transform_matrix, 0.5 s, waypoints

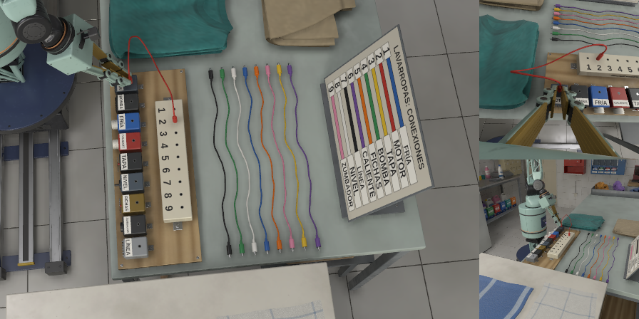R 479 -391 76, 51 -5 -86, -9 -100 0, 11. Base. Camera 644 -1233 1686, 7 33 -94, 99 -11 4
matrix: 0.857 -0.093 0.507 0.479 -0.079 -0.996 -0.049 -0.391 0.510 0.002 -0.860 0.076; gripper: 0.011
base: 0.000 0.000 0.000

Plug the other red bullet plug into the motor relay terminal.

matrix: 0.862 -0.092 0.498 0.479 -0.079 -0.996 -0.047 -0.391 0.500 0.002 -0.866 0.073; gripper: 0.000
